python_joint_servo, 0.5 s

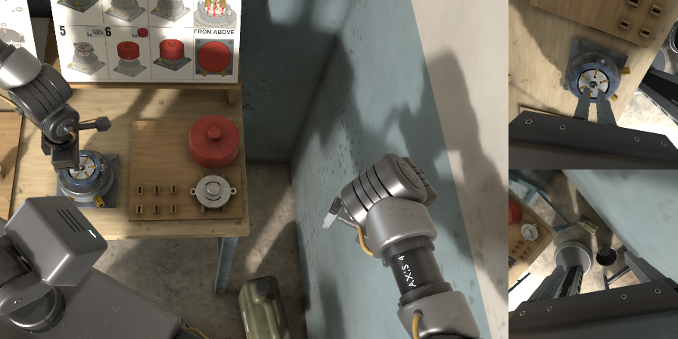R joints -16 140 35 117 -72 46 147, 401 -373 342, 0 0 -100, 0 -100 0, 110. L joints 121 31 -126 143 -58 2 -42, 358 233 98, 0 0 -100, -82 -57 0, 14. Torso joints 651. Camera 17 -257 1210, 43 11 -90, 44 -89 10
right.servo_j([-0.272, 2.437, 0.615, 2.046, -1.263, 0.799, 2.574])
right.gripper.move(0.110)
left.servo_j([2.104, 0.544, -2.194, 2.490, -1.020, 0.035, -0.727])
left.gripper.move(0.014)
torso.move(0.651)

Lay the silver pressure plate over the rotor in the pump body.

right.servo_j([-0.272, 2.439, 0.615, 2.045, -1.264, 0.801, 2.574])
left.servo_j([2.069, 0.282, -2.100, 2.257, -0.985, 0.148, -0.643])
left.gripper.move(0.044)
